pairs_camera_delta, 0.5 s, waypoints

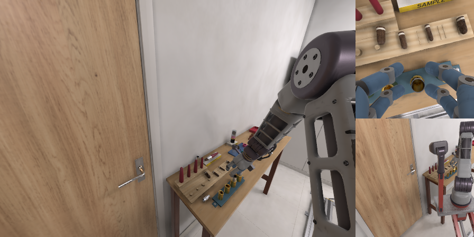R 316 296 676, -16 73 66, 91 -15 39, 30, tips 18 -23 147, 18 23 147, -18 23 147, -18 -23 147. Base. Camera 617, 0 -94 -34

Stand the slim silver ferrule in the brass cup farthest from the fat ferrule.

position x=-40 y=-3 z=-22 rotation rx=+0.0 ry=-16.6 rz=-11.9 grip=-6 thumb thumb_x=+0 thumb_y=+1 thumb_z=-1 index index_x=+0 index_y=-4 index_z=-1 middle middle_x=+0 middle_y=-4 middle_z=-1 ring ring_x=+0 ring_y=+2 ring_z=+0 | base forward=+1 left=-1 turn_left=+0.0
